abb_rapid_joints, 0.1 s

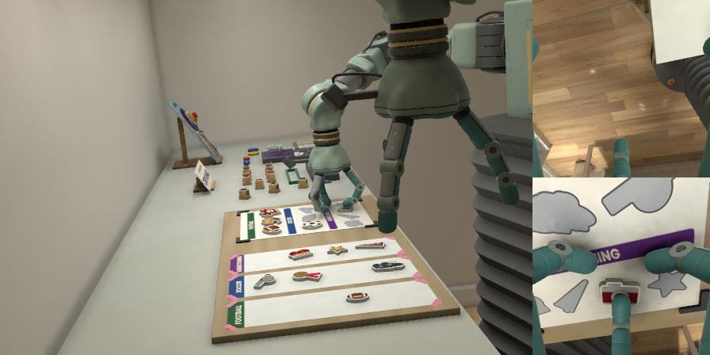R joints 93 88 -112 119 -125 87 -22, 324 -463 838, 0 0 -100, -87 -49 0, 44, tips 0 -31 132, 26 15 132, -25 15 131. L joints 110 44 -100 89 -114 117 -85, 530 274 1057, 0 0 -100, 0 -100 0, 142, tips 0 82 147, 71 -41 147, -71 -41 147. Torso joints 345. Base. Camera 893 867 1251, -29 -93 -22, -94 32 -11
T_ROB_R: MoveAbsJ [93.2,87.9,-112.2,119.2,-124.9,87.2,-22.2], vmax, fine, tool0;
T_ROB_R: g_MoveTo 44.2;
T_ROB_R: Set_thumb [0.0,-30.7,132.2];
T_ROB_R: Set_index [26.4,14.7,132.3];
T_ROB_R: Set_middle [-25.4,14.8,130.9];
T_ROB_L: MoveAbsJ [110.4,43.6,-99.6,88.6,-114.5,116.6,-84.5], vmax, fine, tool0;
T_ROB_L: g_MoveTo 142.1;
T_ROB_L: Set_thumb [0.0,82.0,146.6];
T_ROB_L: Set_index [71.1,-41.1,146.5];
T_ROB_L: Set_middle [-71.1,-41.1,146.5];
Set_torso [344.8];
Set_base [0.0,0.0,0.0];

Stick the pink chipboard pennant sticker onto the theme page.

T_ROB_R: MoveAbsJ [93.2,87.9,-112.3,119.3,-125.2,87.1,-22.0], vmax, fine, tool0;
T_ROB_R: g_MoveTo 41.0;
T_ROB_R: Set_thumb [0.0,-27.7,132.2];
T_ROB_R: Set_index [22.4,12.7,132.3];
T_ROB_R: Set_middle [-24.4,13.8,132.9];
T_ROB_L: MoveAbsJ [110.4,43.5,-99.6,88.6,-114.5,116.6,-84.6], vmax, fine, tool0;
